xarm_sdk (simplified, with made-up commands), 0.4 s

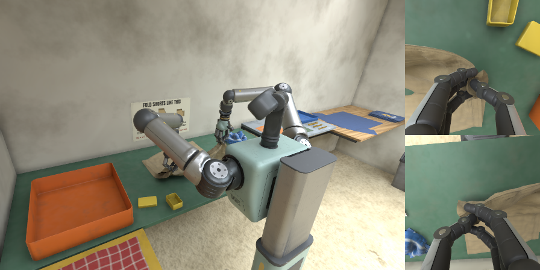R 537 -177 231, 1 0 -100, 0 100 0, 0, tips 0 -1 141, 23 -6 142, 0 15 149, -23 -6 141. L 561 162 113, 0 1 -100, 1 100 1, 0, tips 0 4 141, 23 0 143, 0 -14 147, -23 -1 143. Base. Camera -414 632 830, 75 -52 -42, -54 -84 7
right.set_servo_cartesian([537.3, -176.7, 230.8, 179.7, 0.3, -179.7])
right.set_gripper_position(0)
right.move_thumb(0.0, -0.6, 141.3)
right.move_index(23.0, -5.5, 141.7)
right.move_middle(0.0, 14.6, 148.7)
right.move_ring(-23.0, -5.6, 140.9)
left.set_servo_cartesian([561.3, 162.1, 113.2, 179.6, 0.0, 179.5])
left.set_gripper_position(0)
left.move_thumb(0.0, 4.1, 141.0)
left.move_index(23.0, 0.0, 142.5)
left.move_middle(0.0, -13.6, 147.1)
left.move_ring(-23.0, -0.9, 142.6)
base.move(0.0, 0.0, 0.0)

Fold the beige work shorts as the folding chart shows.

right.set_servo_cartesian([570.0, -175.8, 256.2, 179.8, 0.4, -179.7])
right.move_thumb(0.0, 14.4, 132.3)
right.move_index(23.0, -5.0, 141.6)
right.move_middle(0.0, -6.3, 140.1)
right.move_ring(-23.0, -6.0, 140.7)
left.set_servo_cartesian([572.1, 160.1, 123.6, 179.5, 0.0, 179.4])
left.move_thumb(0.0, -9.3, 133.1)
left.move_index(23.0, 2.2, 141.0)
left.move_middle(0.0, 2.9, 140.8)
left.move_ring(-23.0, 3.1, 141.6)
